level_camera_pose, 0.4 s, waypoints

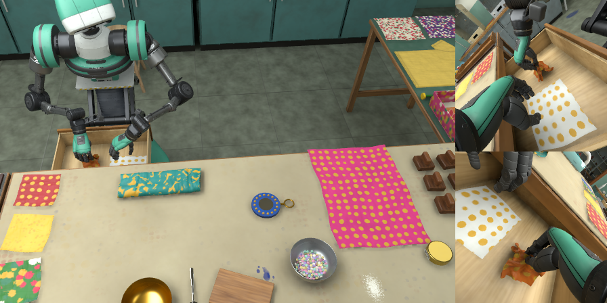R -622 1505 1281, 0 100 5, 22 5 -97, 0, tips 13 39 124, 22 48 125, 4 49 125, -13 47 122, -28 49 110. L -451 1440 1260, 0 100 0, 100 0 10, 40, tips 15 -19 124, 21 -74 125, 4 -75 125, -13 -75 121, -27 -77 110. Base. Camera 2270, 1 75 66, 100 -1 0
R344876570500600505522505403000t500500500i500500500m500500500r500500500l500500500 L387860565500600500600500510040t500500500i500500500m500500500r500500500l500500500 B500500500

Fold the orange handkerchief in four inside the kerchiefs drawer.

R338871574496598521518522404000t506533484i496482492m500493496
